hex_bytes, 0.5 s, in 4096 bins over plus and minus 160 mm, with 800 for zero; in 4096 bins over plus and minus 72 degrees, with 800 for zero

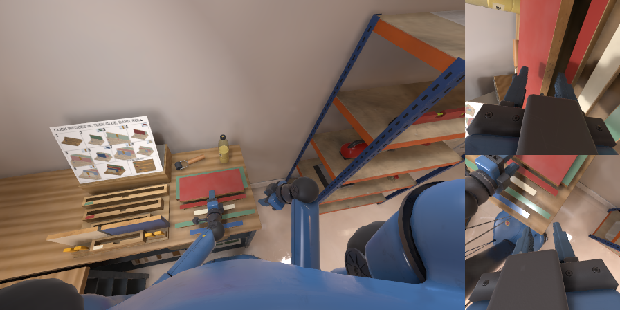R 131 664 266, -34 91 25, 60 0 80, 36. L -104 863 351, -16 50 85, 9 87 -49, 48. Base. Camera 918, 0 81 58, 100 0 0

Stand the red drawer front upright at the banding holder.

8008008008008008009F080A7F793E8008008007E8800800800
